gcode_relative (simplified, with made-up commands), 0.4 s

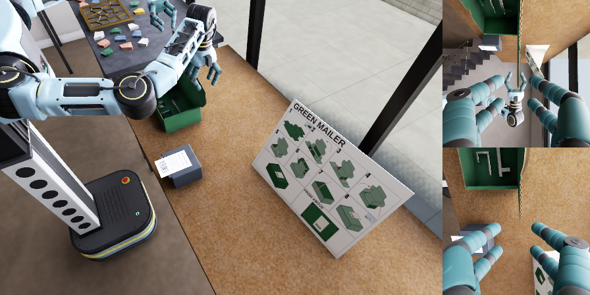R 564 -191 1043, -3 0 -100, 100 0 -3, 40, tips 18 -28 131, 19 28 131, -19 28 131, -19 -28 131. L 567 151 1093, -1 -90 -43, 100 0 -3, 32, tips 18 24 131, 19 -24 131, -19 -24 131, -19 24 131. Base. Camera 269 -880 1629, 28 54 -79, 88 -47 -1

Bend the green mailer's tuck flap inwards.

T1 G91 G1 X7.8 Y1.3 Z-4.1 A0.0 B0.3 C0.0 S40.0
T2 G91 G1 X8.1 Y1.3 Z-4.5 A0.0 B0.3 C0.0 S31.3
M100 (base) -3.1 -0.7 0.1
